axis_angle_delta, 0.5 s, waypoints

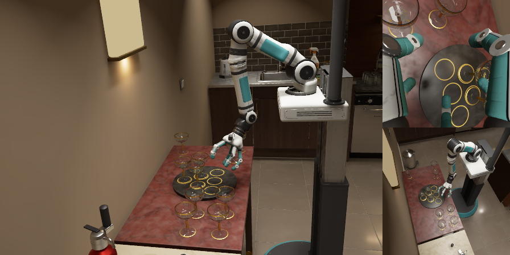R 439 187 194, 49 41 -77, 43 -88 -19, 112, tips 0 -64 147, 60 -20 146, 38 52 147, -37 52 147, -60 -20 146. Camera 247 1717 954, 20 -92 -35, -98 -18 -8

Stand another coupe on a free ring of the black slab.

position: -5.5 12.8 -0.5; rotation: 0.07 -0.03 1.00 3.8; thumb: 0.0 0.0 0.0; index: 0.0 0.0 0.0; middle: 0.0 0.0 0.0; ring: 0.0 0.0 0.0; little: 0.0 0.0 0.0
